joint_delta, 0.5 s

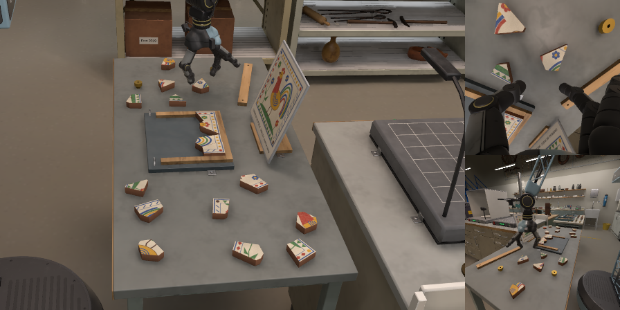R joints -38 78 -2 74 3 25 9, 678 449 90, 5 2 -100, 90 43 5, 66, tips 0 -45 176, 30 124 157, 0 44 178, -30 125 157. Torso joints 855. Base. Camera 351 -1277 1013, 21 79 -58, 98 -21 7

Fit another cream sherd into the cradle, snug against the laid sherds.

R490555514395485557476501t500499500i500501499m500500500r500500499 B500500500
